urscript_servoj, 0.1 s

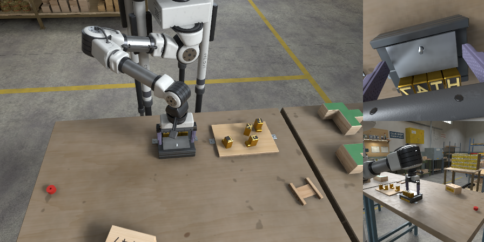R joints 93 106 -88 131 -77 82 53, 564 -158 922, 0 0 -100, -26 -97 0, 110. Torso joints 612. Base. Camera 1070 -355 1623, -62 26 -74, 36 93 3
servoj([1.6173, 1.8424, -1.5319, 2.2860, -1.3434, 1.4234, 0.9166])
rq_move(1)
set_torso([0.612])
set_base([0.000, 0.000, 0.0000])

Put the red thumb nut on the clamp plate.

servoj([1.6552, 1.8692, -1.4600, 2.2410, -1.2721, 1.4713, 0.8468])
rq_move(93)
set_base([0.000, 0.000, 0.0001])
